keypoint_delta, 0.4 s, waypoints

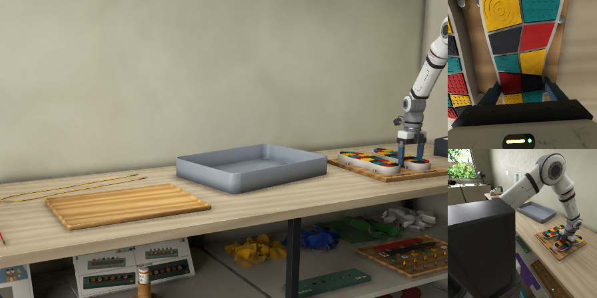R 728 455 2160, 0 100 0, 88 0 48, 87. Base. Camera 492, 0 19 98, 100 -1 0

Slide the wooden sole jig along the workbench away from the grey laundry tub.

R572499634508501510491500494 B500500500
